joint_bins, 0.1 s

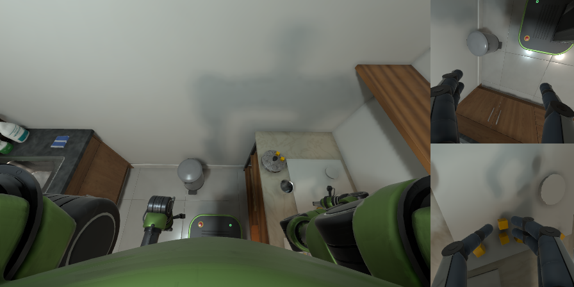R joints 70 6 79 15 -107 24, 240 -597 904, 7 -25 -97, -9 -97 24, 30, tips 0 -24 146, 12 23 147, -12 23 147. L joints -3 -44 125 0 -105 9, 172 231 953, 28 9 -96, -96 -6 -28, 126, tips 0 75 145, 12 -74 147, -12 -74 147. Torso joints 833. Base. Camera 96 1 1821, 50 1 -87, 3 -100 0

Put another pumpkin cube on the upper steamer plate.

129 130 121 127 130 127 61 128 128 128 128 128 128 128 128 128 128 128 128 128 128 128 255 128 128 128 128 128 128 128 128 128 128 128 128 128
